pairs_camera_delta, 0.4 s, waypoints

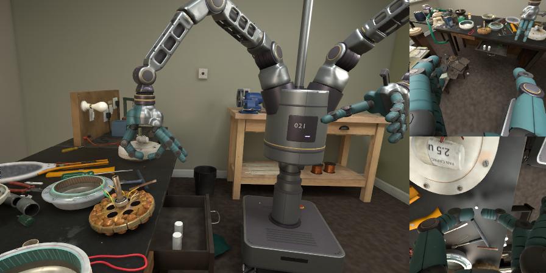R -254 96 1032, -4 98 22, 100 4 1, 16, tips 0 -24 208, 37 164 206, 0 20 211, -37 164 206. L 533 -49 837, -84 47 -28, -40 -17 90, 202, tips 0 120 232, 37 -117 234, 0 -117 234, -37 -117 234. Camera 496, 4 -98 -21

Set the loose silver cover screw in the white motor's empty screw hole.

R: position x=-4 y=+45 z=+6 rotation rx=+0.0 ry=+0.0 rz=+0.2 grip=-1 thumb thumb_x=+0 thumb_y=+1 thumb_z=+0 index index_x=+0 index_y=+0 index_z=+0 middle middle_x=+0 middle_y=+0 middle_z=+0 ring ring_x=+0 ring_y=+0 ring_z=+0 | L: position x=+0 y=+0 z=+0 rotation rx=+0.0 ry=+0.0 rz=+0.1
